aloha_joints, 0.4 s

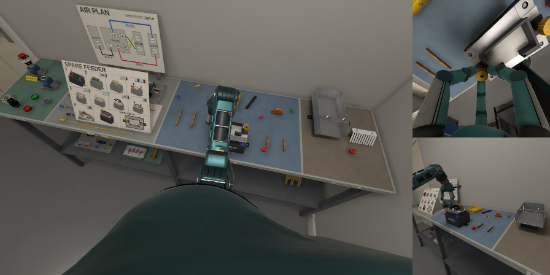R joints 18 28 87 10 -77 166, 574 -136 1009, 0 0 -100, -100 4 0, 25, tips 0 -20 152, 20 11 153, -18 10 152. Torso joints 809. Base. Camera 97 -11 1688, 51 -8 -86, -16 -99 0
[0.307, 0.491, 1.525, 0.176, -1.338, 2.897, 0.17, 0.000, -0.020, 0.152, 0.020, 0.011, 0.153, -0.018, 0.010, 0.152, 0.809, 0.000, 0.000, 0.000]

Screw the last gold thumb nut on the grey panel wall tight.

[0.359, 0.523, 1.465, 0.427, -1.425, 2.517, 0.20, 0.000, -0.023, 0.152, 0.021, 0.012, 0.153, -0.021, 0.012, 0.153, 0.809, 0.000, 0.000, 0.000]
